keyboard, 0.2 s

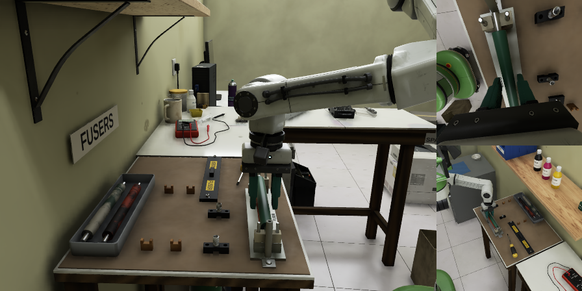R 96 344 691, 0 100 0, -100 0 4, 34. Base. Camera 398, 0 31 95, 100 0 0

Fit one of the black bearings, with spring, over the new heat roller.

> r12
